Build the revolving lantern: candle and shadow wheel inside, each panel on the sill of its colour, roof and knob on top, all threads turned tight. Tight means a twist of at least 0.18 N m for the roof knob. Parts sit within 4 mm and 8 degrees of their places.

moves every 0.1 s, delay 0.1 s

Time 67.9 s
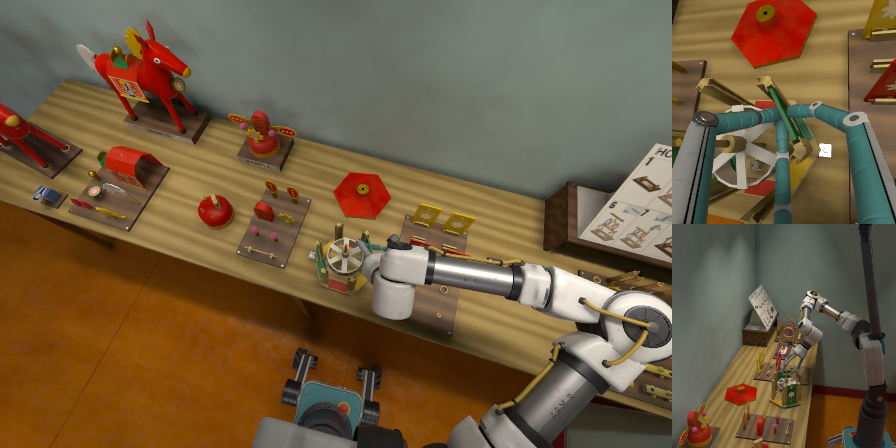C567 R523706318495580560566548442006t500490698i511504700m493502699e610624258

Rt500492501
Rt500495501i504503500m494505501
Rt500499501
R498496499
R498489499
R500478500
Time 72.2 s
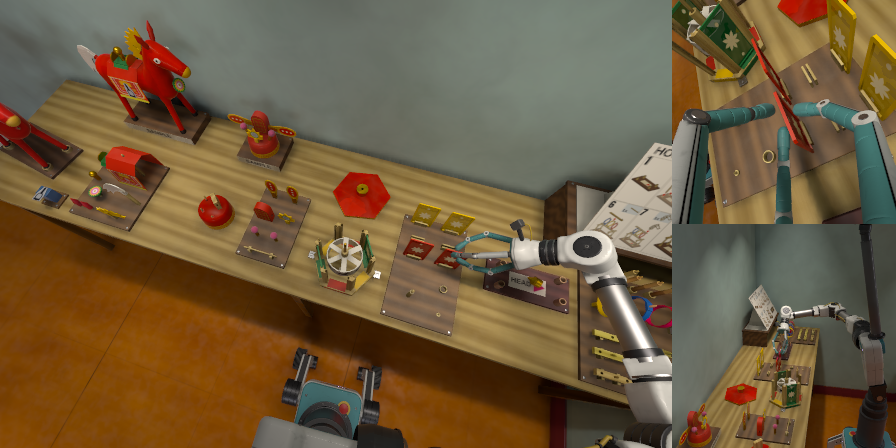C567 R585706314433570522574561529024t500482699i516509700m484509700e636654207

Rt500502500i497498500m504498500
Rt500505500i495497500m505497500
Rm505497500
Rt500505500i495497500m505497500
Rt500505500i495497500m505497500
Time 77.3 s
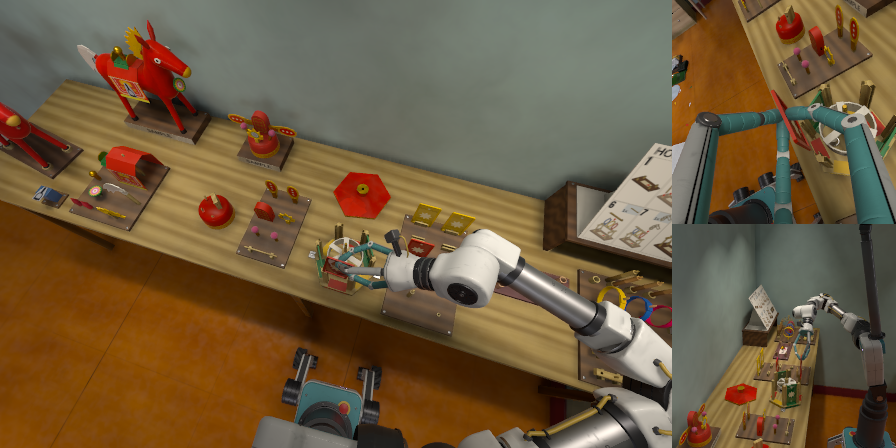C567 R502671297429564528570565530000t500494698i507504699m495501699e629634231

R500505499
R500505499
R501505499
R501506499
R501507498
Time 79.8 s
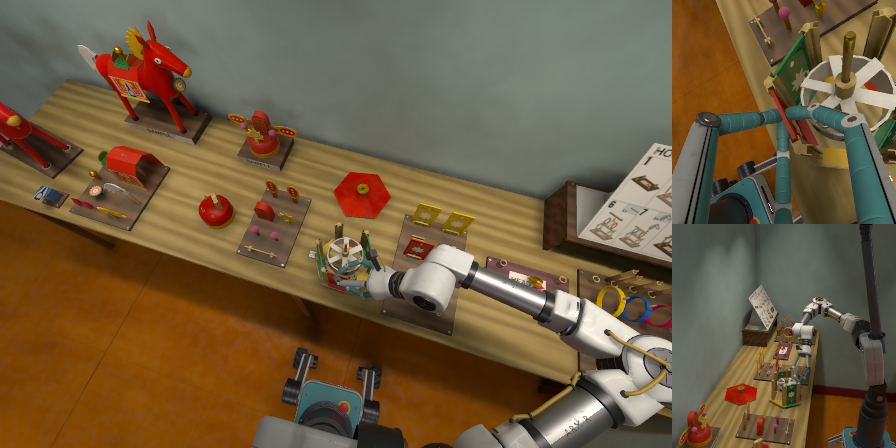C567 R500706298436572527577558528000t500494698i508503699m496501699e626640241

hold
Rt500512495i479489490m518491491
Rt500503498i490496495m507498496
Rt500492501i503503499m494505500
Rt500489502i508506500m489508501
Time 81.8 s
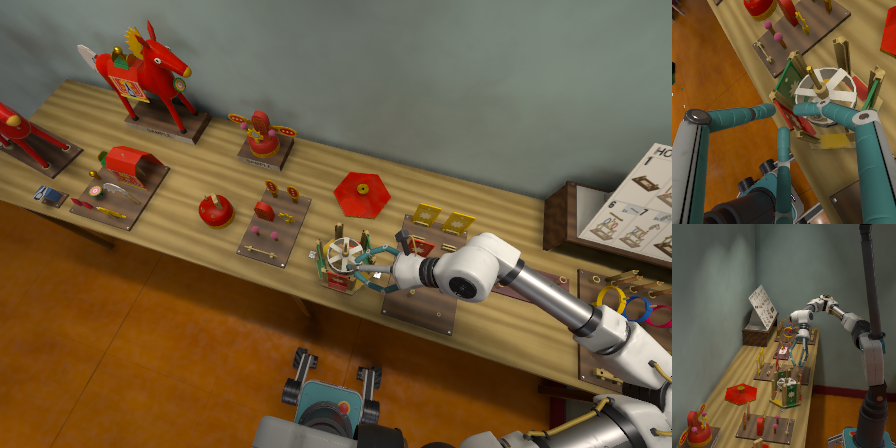C567 R513685299434570525574566510024t500482699i516509699m484509699e631637229

R553502509483515510500
R552503513483515510500
R551504516483515510500
R550505520483515510500
R548505523483515510500
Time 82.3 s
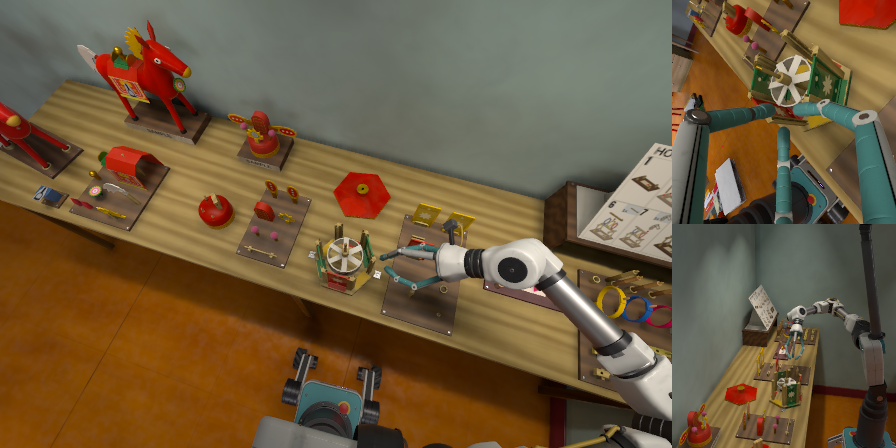C567 R536685305428566523562575477024t500482699i516509699m484509699e635646213

R547505527483515510500e501506496
R545505530483515510500e500502501
R543507532484515509500
R541510532485515509500
R536516528486513508500
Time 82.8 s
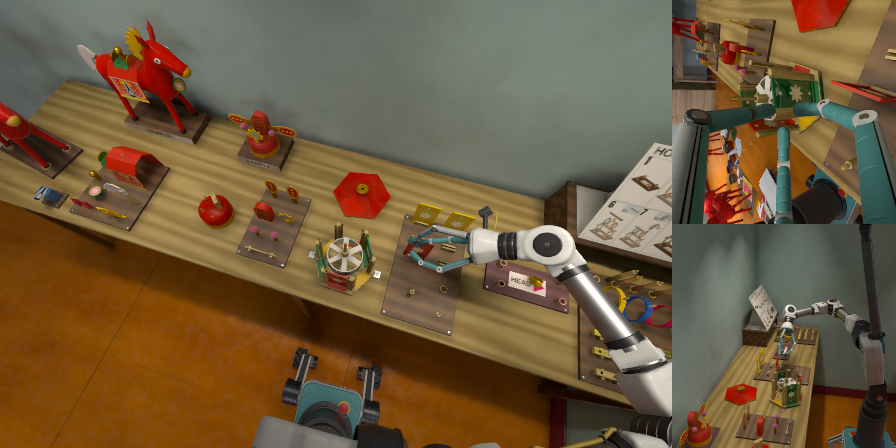C567 R554688316424561524544574449024t500482699i516509699m484509699e635647214

R529522523489511506500
R519523516492507504500
R510520509
R504514504498502501500
hold
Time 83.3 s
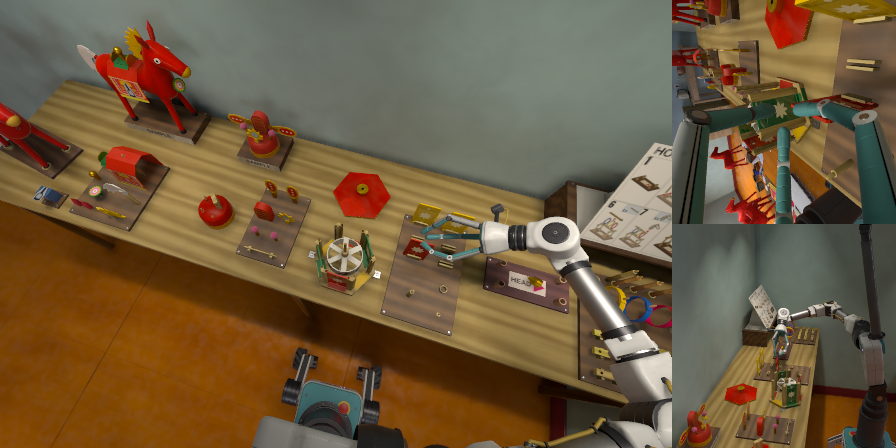C567 R562696323423558524533570437024t500482699i516509699m484509699e635650217

hold
hold
R499499499
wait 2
R499505499
R499511499
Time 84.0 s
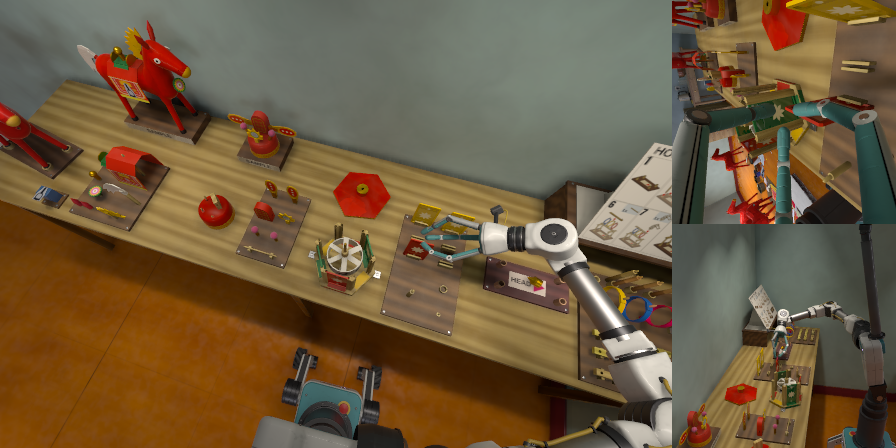C567 R562697323423558525533570437024t500482699i516509699m484509699e635651217

R499518500
R499521500
R499520500
R499515499
R498509499
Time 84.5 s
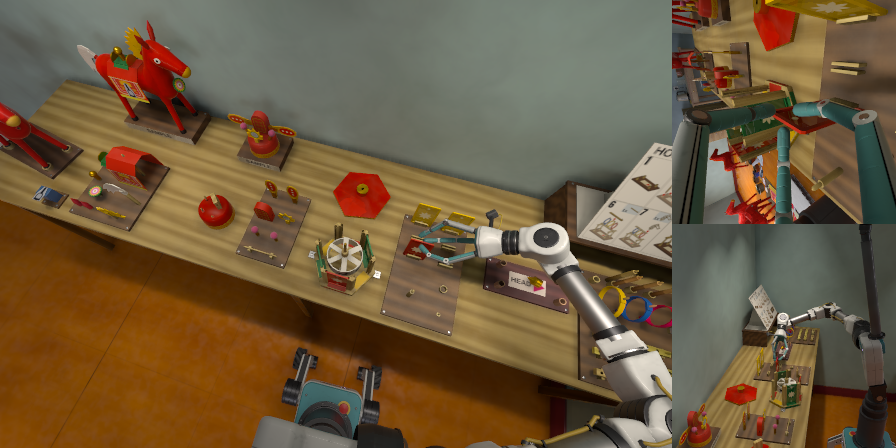C567 R562705323423558525533570437024t500482699i516509699m484509699e635653217

R498504499
hold
Rt500503500i498499500m502499500
R499499499t500505500i496498500m504498500
Rt500505500m504498500
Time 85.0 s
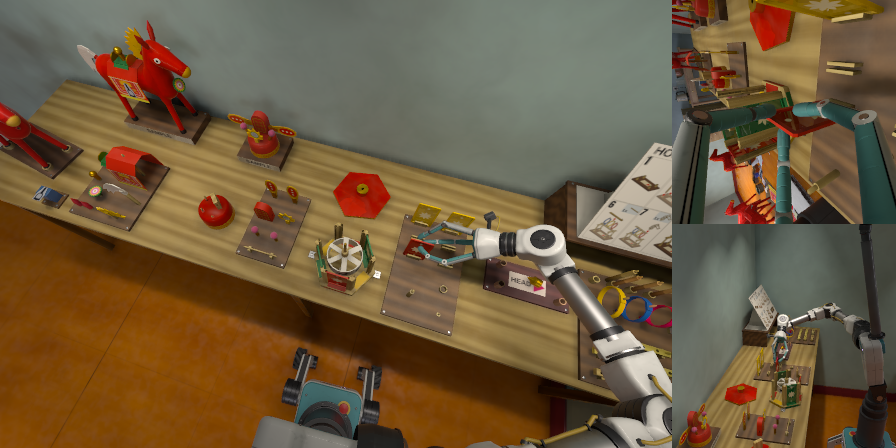C567 R562706323423558525533570437021t500484699i515509699m485508699e635654217

Rt500505500i496498500m504498500
Rt500505500i496497500m504498500
Rt500505500i496497500m504498500
Rt500505500i496497500m504498500
Rt500505500i496498500m500499500
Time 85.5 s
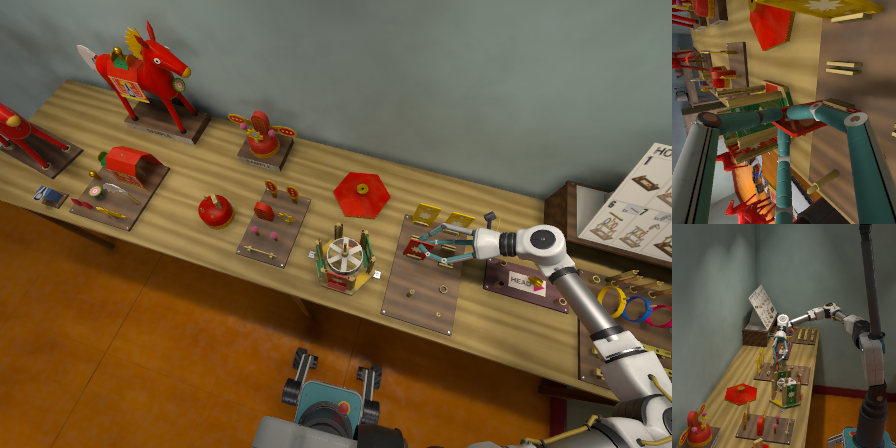C567 R562706323423558525533570437006t500492700i508504699m491506700e635654217

Rt500500499i496498500
Rt500499500i495498500
Rt500503499i498499499m503499499
Rt500510497i491495496m511494496
Rt500517494i483491492m519490492
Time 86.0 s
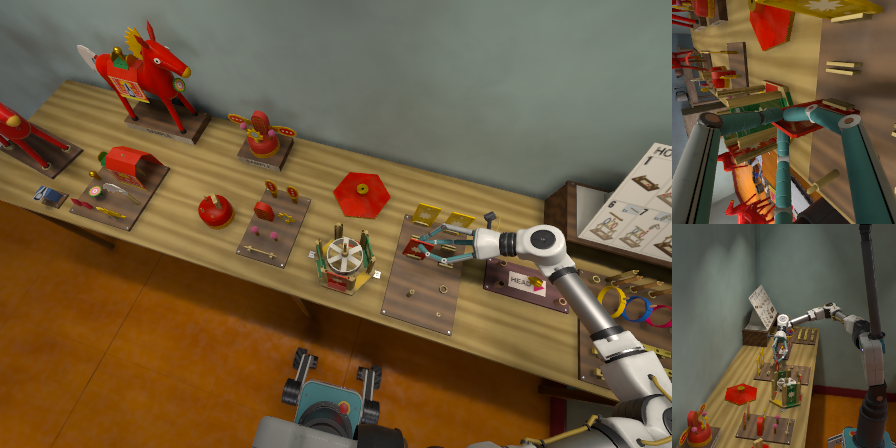C567 R562706323423558525533570437003t500493700i505503700m490505700e635654217

Rt500519492i478488489m523487489
Ri479488489
Rm522487489
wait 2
R499493499
R499486499
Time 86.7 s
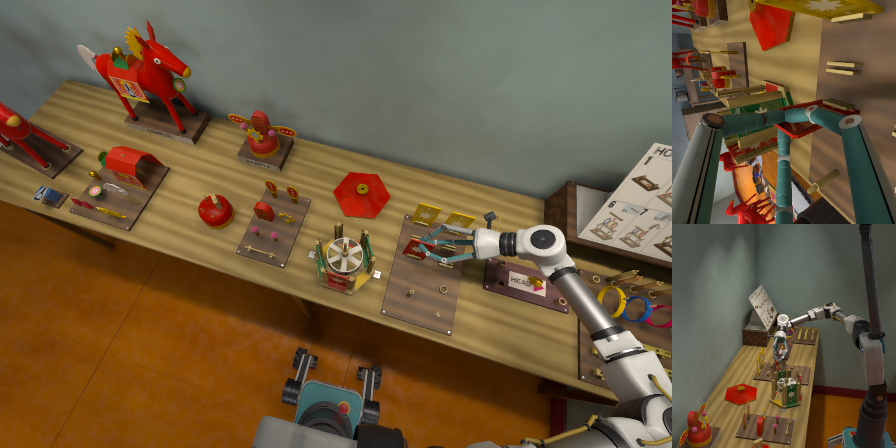C567 R562706323423558525533570437000t500496699i504503699m492505699e635654217

R499476499
R498468499e500489500
R495459500
R490451501
R480444504500500499500
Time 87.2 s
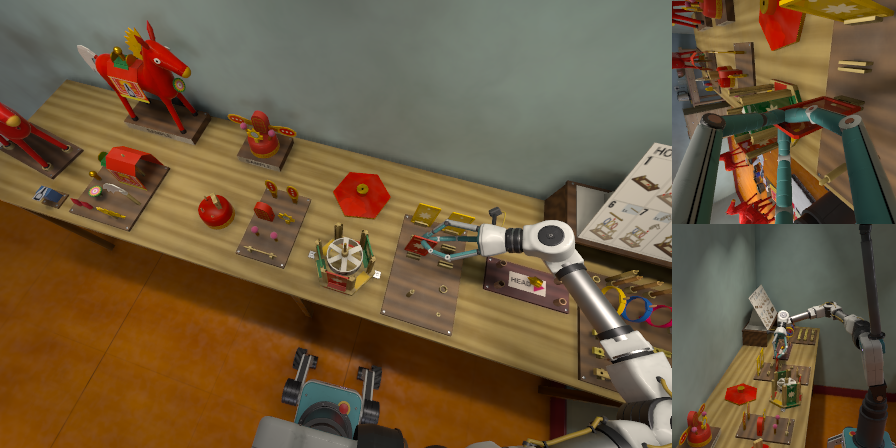C567 R561696323423558525533570437000t500496699i504503699m492505699e635649217

R470442505499500498500
R458446508e492476524
R449452510499500497500
R442461511499500497500
R438468512499500497500
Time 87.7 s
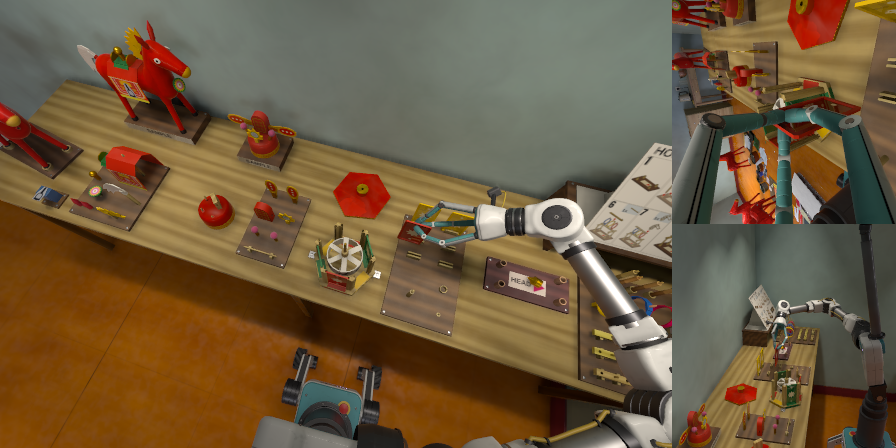C567 R548675326424561524535569436000t500496699i504503699m492505699e632640226

R435474513499501497500
R433478513499501497500e478475540
R434483512499500496500
R438488511
R447497510500500497500
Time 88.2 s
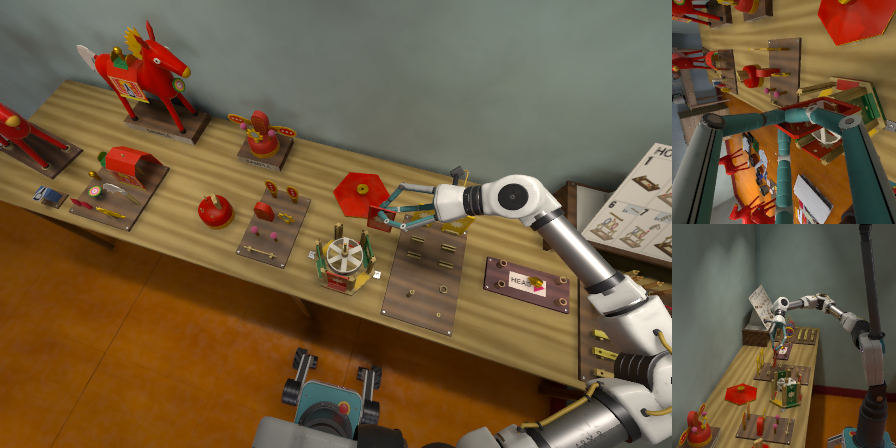C567 R523666331427565523538566435000t500496699i504503699m492505699e623630241

R458504508
R472509504
R484510502
R493508500
hold
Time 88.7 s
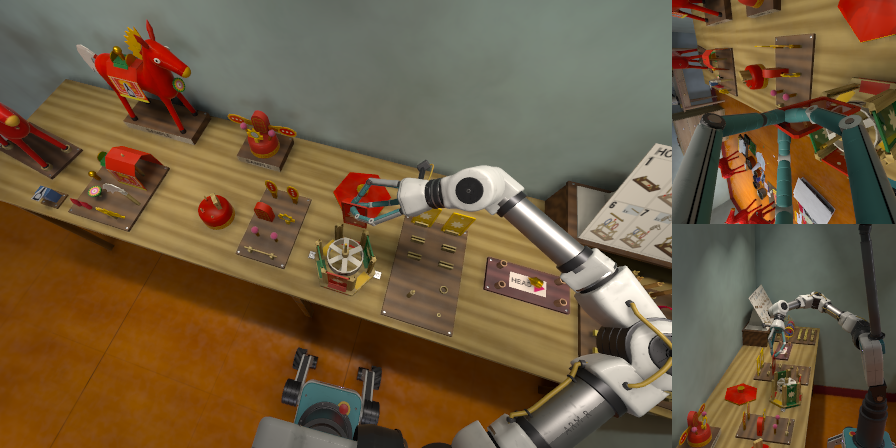C567 R511668334429566523539565435000t500496699i504503699m492505699e619628248

hold
hold
hold
R498499499500500499500
hold
R498499499499500499500
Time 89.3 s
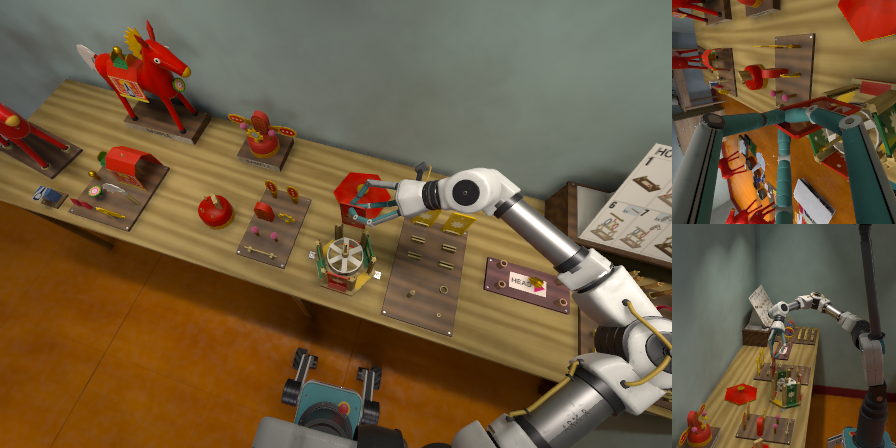C567 R510670334429566523539565435000t500496699i504503699m492505699e619628248

R498499500498499498500
R497501501498499497500
R496503501498498497500
R495506500
R496507500
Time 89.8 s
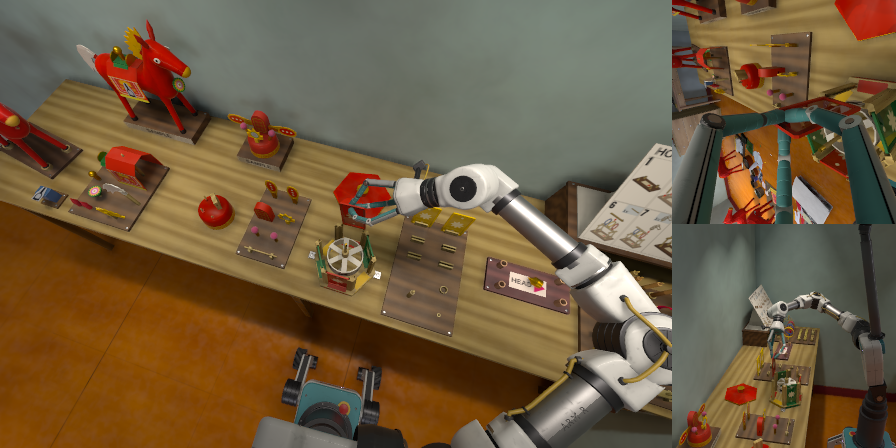C567 R510671334430569521542562434000t500496699i504503699m492505699e617627250

R496508500
R496509500
R497510500500500501500
R501512499501500503500
R505514497502501505500
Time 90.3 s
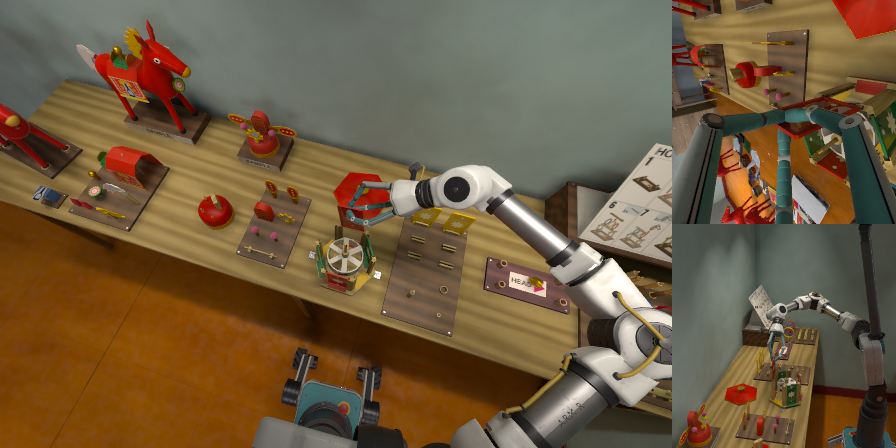C567 R509674335430569520542562434000t500496699i504503699m492505699e617630251

R508516496503501507500e515524487
R508521496503500508500e514527488
R506528497
R503536498
R501542498
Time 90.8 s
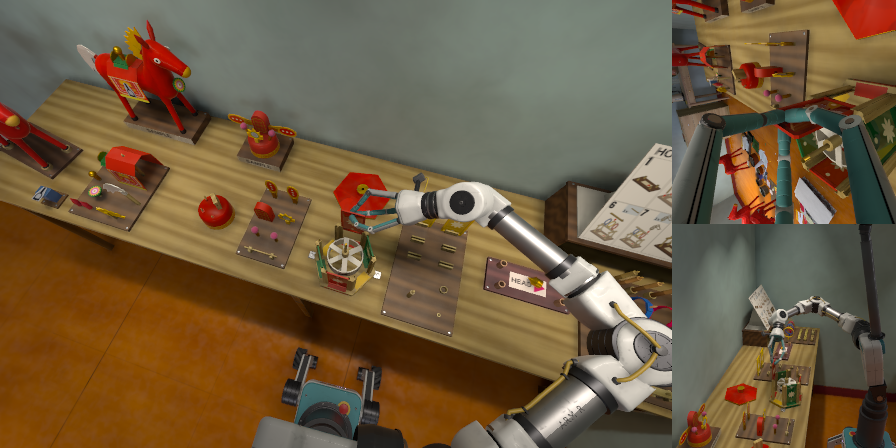C567 R512683334425562522537568436000t500496699i504503699m492505699e622639247

R499545499
R499545499
R499540499
R499532499
R499523499
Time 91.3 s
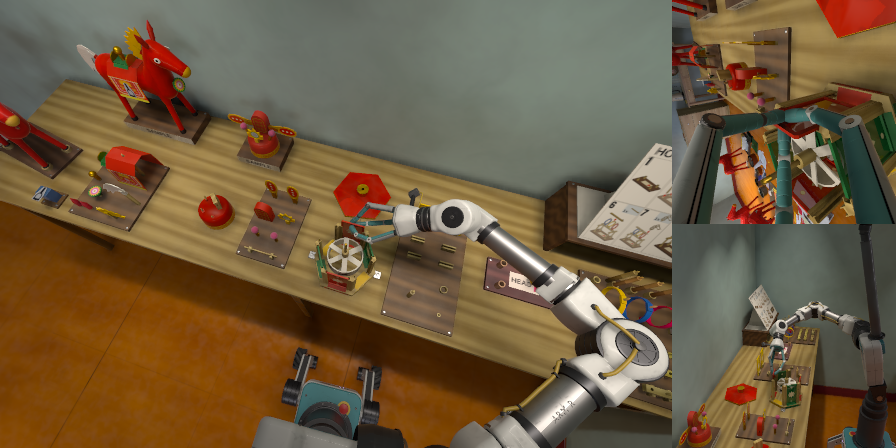C567 R512700334424561522536568436000t500496699i504503699m492505699e622648248

R499517499
R498511499
hold
R499502499500500500500
R499501499
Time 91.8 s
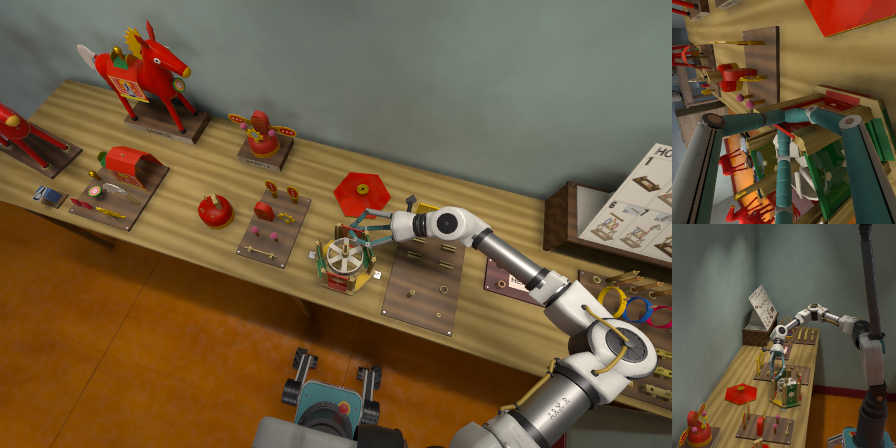C567 R512705334424561522536568436000t500496699i504503699m492505699e622650248

hold
hold
hold
Rt500510495i487492493m515491493
Rt500496499i501500498m503499498
Rt500487501i510506501m494504501
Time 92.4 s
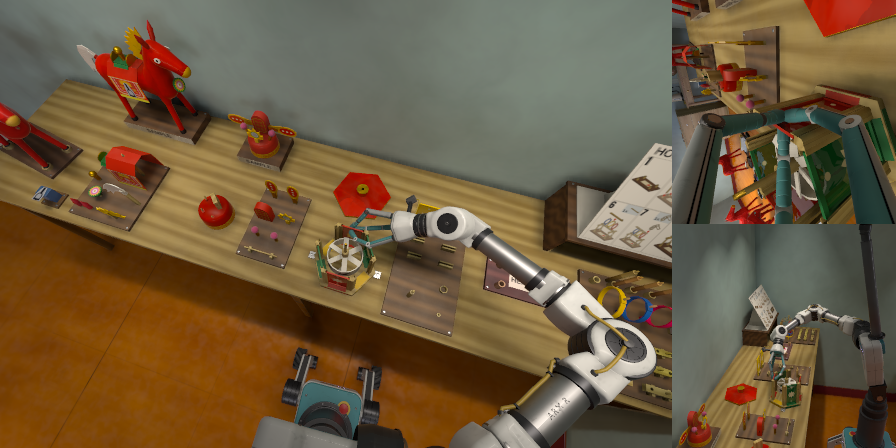C567 R512705334424561522536568436000t500495698i504502698m492504699e622651248

Ri511507502m493505501
Rt500490502i510507502m492505501
Rt500497500i504502500m497502500
Rt500499500
R499498500
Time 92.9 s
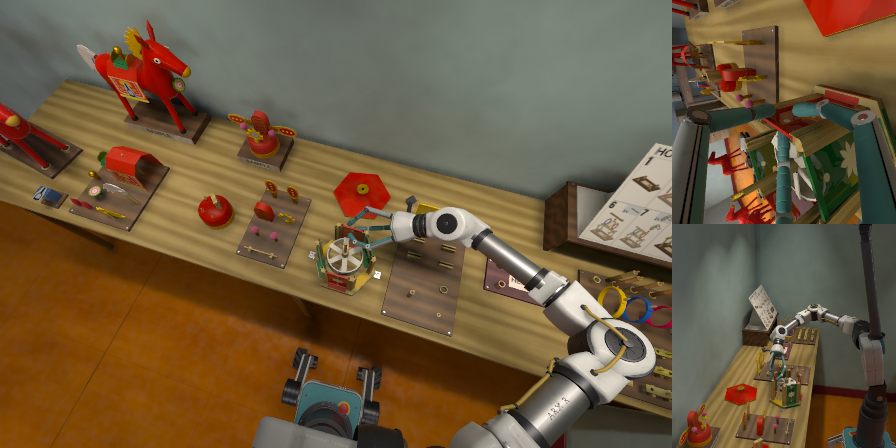C567 R512706334424561522536568436024t500482700i516509699m484509699e622651248

R499493500
R499485500e500492499
R501473500501500500500
R505462501502499499500
R514458504505497499500
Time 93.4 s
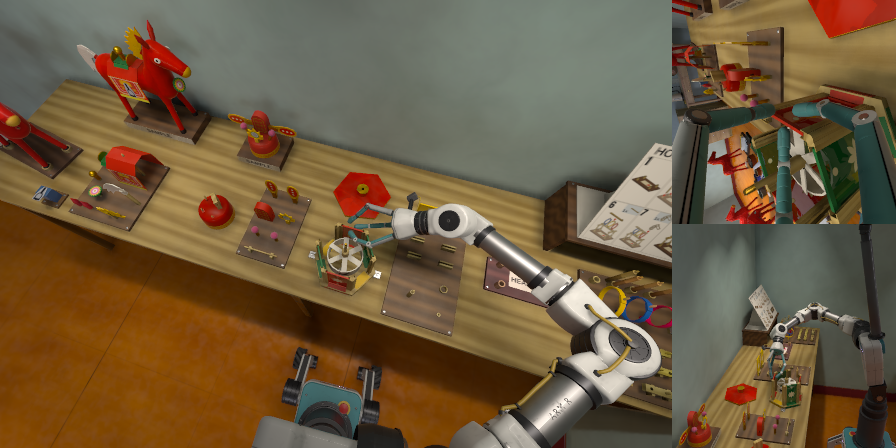C567 R512700334424561523536568437024t500482700i516509699m484509699e623647248

R525459508508494498500
R539466513512491497500
R551475516515489497500
R558485518517488496500e508510488
R563493519519487496500e508512487
